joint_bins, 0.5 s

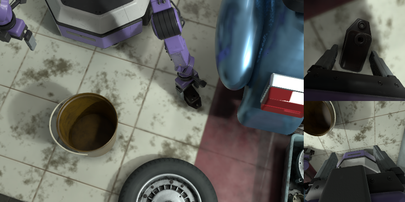R joints 125 18 69 80 89 108 -159, 521 -49 530, 0 0 -100, 0 -100 0, 94. L joints 91 30 -16 93 -29 21 -132, 319 533 29, 15 24 -96, 85 -52 0, 80. Torso joints 161. Camera 966 535 1693, -31 -8 -95, -31 95 2

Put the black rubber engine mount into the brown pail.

128 128 128 128 128 128 128 255 130 134 131 126 122 121 130 110 128
